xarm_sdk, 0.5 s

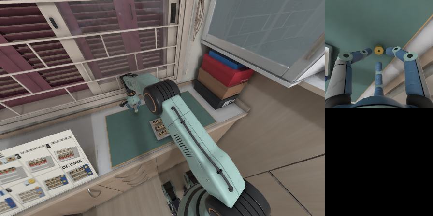R 620 152 65, 0 1 -100, 100 -1 0, 39, tips 0 -27 146, 24 13 146, -23 14 147. Base. Camera 49 179 685, 60 -26 -75, -40 -92 0
arm.set_servo_cartesian([620.3, 152.0, 65.2, -179.9, -0.5, 89.5])
arm.set_gripper_position(230)
arm.move_thumb(0.0, -27.2, 146.2)
arm.move_index(23.8, 13.4, 146.4)
arm.move_middle(-23.5, 13.9, 146.7)
base.move(0.0, 0.0, 0.0)

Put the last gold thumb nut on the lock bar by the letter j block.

arm.set_servo_cartesian([621.8, 151.3, 64.4, -179.9, -0.5, 89.4])
arm.move_thumb(0.0, -26.5, 146.1)
arm.move_index(23.3, 13.8, 146.7)
arm.move_middle(-23.7, 13.9, 146.7)
base.move(0.1, 0.0, 0.0)
